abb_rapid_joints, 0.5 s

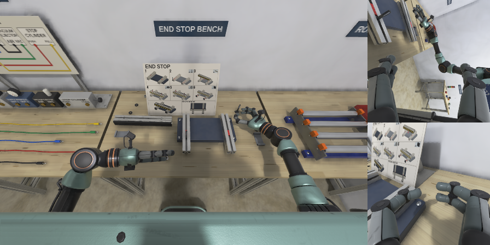R joints 4 28 80 103 -38 8, 620 -306 946, 82 53 -23, 54 -84 0, 25, tips 0 -22 129, 12 21 131, -12 20 130. L joints -23 25 136 91 -69 96, 317 63 1077, 16 -96 -24, -30 -28 91, 126, tips 0 75 145, 12 -74 147, -12 -74 147. Torso joints 787. Base. Head 0 54. Camera 125 0 1539, 58 0 -81, 0 -100 0
T_ROB_R: MoveAbsJ [3.6,28.1,79.9,103.2,-37.7,8.5], vmax, fine, tool0;
T_ROB_R: g_MoveTo 25.4;
T_ROB_R: Set_thumb [0.0,-21.8,129.3];
T_ROB_R: Set_index [11.5,21.0,130.7];
T_ROB_R: Set_middle [-11.5,20.4,130.1];
T_ROB_L: MoveAbsJ [-23.2,25.4,135.7,91.0,-69.0,96.5], vmax, fine, tool0;
T_ROB_L: g_MoveTo 126.1;
T_ROB_L: Set_thumb [0.0,75.1,145.5];
T_ROB_L: Set_index [11.5,-74.0,146.6];
T_ROB_L: Set_middle [-11.5,-74.0,146.6];
Set_torso [787.3];
Set_base [0.0,0.0,0.0];
Set_head [-0.1,54.3];

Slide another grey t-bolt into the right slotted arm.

T_ROB_R: MoveAbsJ [6.9,26.3,70.8,108.7,-28.0,2.2], vmax, fine, tool0;
T_ROB_R: g_MoveTo 25.6;
T_ROB_R: Set_thumb [0.0,-22.5,129.3];
T_ROB_R: Set_index [11.5,21.1,130.4];
T_ROB_L: MoveAbsJ [-23.2,25.4,135.8,91.0,-68.9,96.5], vmax, fine, tool0;
T_ROB_L: Set_thumb [0.0,75.2,145.4];
T_ROB_L: Set_index [11.5,-74.1,146.5];
T_ROB_L: Set_middle [-11.5,-74.1,146.5];
Set_base [-0.2,-0.1,0.0];
Set_head [-0.2,54.3];
